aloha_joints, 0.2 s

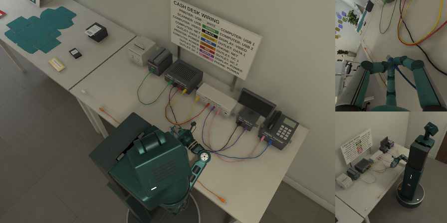R joints -94 -1 105 98 -76 96, -170 341 90, -85 21 -48, 50 2 -87, 3, tips 0 -1 144, 13 7 151, -13 7 151. Torso joints 594. Base. Camera 221 -151 1292, -35 40 -85, 78 63 -3
[-1.633, -0.010, 1.839, 1.705, -1.318, 1.668, 0.02, 0.000, -0.001, 0.144, 0.013, 0.007, 0.151, -0.013, 0.007, 0.151, 0.594, 0.000, 0.000, 0.000]

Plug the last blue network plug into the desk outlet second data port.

[-1.603, -0.072, 1.848, 1.768, -1.190, 1.582, 0.03, 0.000, 0.001, 0.143, -0.015, -0.006, 0.131, 0.014, -0.006, 0.131, 0.594, 0.000, 0.000, 0.001]
